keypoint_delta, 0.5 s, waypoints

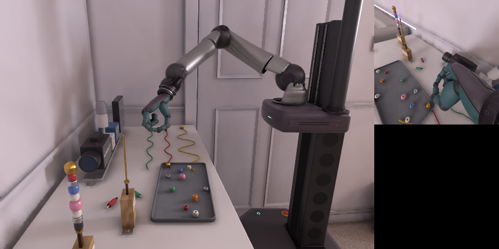R -94 264 804, 20 91 -37, -88 0 -47, 3, tips 18 34 106, 19 58 108, 6 45 63, -10 42 56, -22 41 51. Base. Camera 401, 0 28 96, 100 0 0

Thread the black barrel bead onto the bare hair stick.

R476451626484500489490500499t501506497i501493497m500500500r500500500l501500500
